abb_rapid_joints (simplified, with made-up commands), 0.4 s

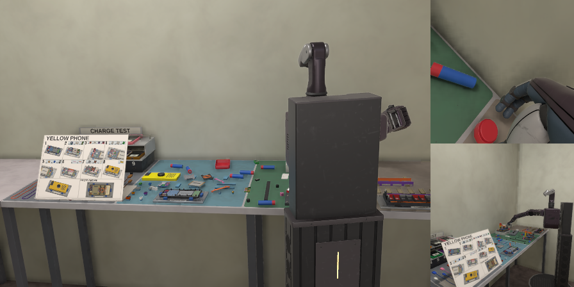R joints 87 50 -111 54 90 -34 20, 635 -403 37, 0 0 -100, 99 -16 0, 42, tips 13 12 105, 20 66 105, 5 67 105, -9 34 55, -18 33 50. Torso joints 610. Base. Camera -1258 404 669, 96 -6 -26, -8 -100 -5
MoveAbsJ [86.9,50.0,-110.7,54.5,89.6,-34.5,19.7], v10, fine, tool0;
g_MoveTo 41.6;
Set_thumb [12.5,12.2,104.7];
Set_index [20.0,66.3,105.3];
Set_middle [5.4,66.7,105.4];
Set_ring [-8.7,33.6,55.4];
Set_little [-18.2,33.3,50.0];
Set_torso [610.4];
Set_base [0.0,0.0,0.0];

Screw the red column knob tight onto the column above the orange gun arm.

MoveAbsJ [84.3,49.0,-109.9,52.2,90.4,-32.8,18.4], v40, fine, tool0;
g_MoveTo 41.3;
Set_thumb [12.6,12.1,104.7];
Set_index [20.0,65.8,105.3];
Set_middle [5.0,66.5,105.7];
Set_ring [-8.8,33.7,55.4];
Set_little [-17.6,32.4,49.4];
Set_base [0.0,0.2,0.0];
